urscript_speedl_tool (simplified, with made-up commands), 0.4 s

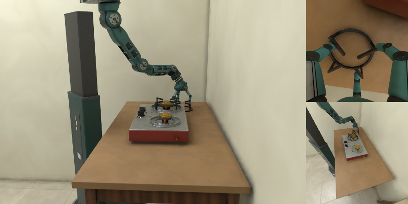R 196 470 1850, 0 100 0, -94 0 33, 108, tips 0 -63 153, 51 30 152, -55 32 154. Base. Camera 527, 0 24 97, 100 1 0

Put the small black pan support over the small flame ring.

speedl(in_tool([0.013, -0.003, -0.137, 0.00, -0.01, 0.04]), a=5)
rq_move(103)
set_thumb([0.000, 0.005, -0.001])
set_index([-0.003, -0.002, -0.001])
set_middle([0.006, -0.003, -0.003])
set_base([0.000, 0.000, 0.000])
